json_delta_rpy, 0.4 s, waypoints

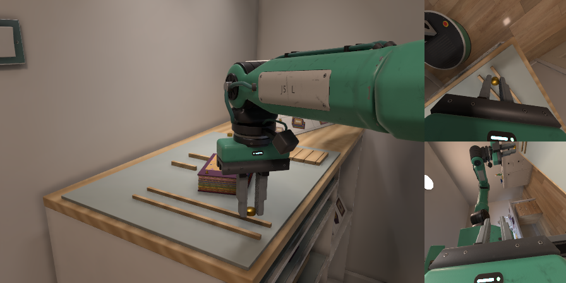R 375 60 205, -58 81 0, 0 0 -100, 22. L 356 490 62, 0 0 -100, 65 76 0, 18. Base. Camera 94 936 335, 59 -76 -29, -79 -61 0

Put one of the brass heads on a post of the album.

{"right": {"position": {"x": 0.5, "y": 0.0, "z": -0.3}, "rotation": {"roll": 0.1, "pitch": 0.0, "yaw": 0.0}}, "left": {"position": {"x": 71.0, "y": -61.1, "z": 31.6}, "rotation": {"roll": -0.1, "pitch": -0.3, "yaw": 25.8}, "grip": 0.09}, "base": {"forward": 0.0, "left": -0.2, "turn_left": 0.0}}
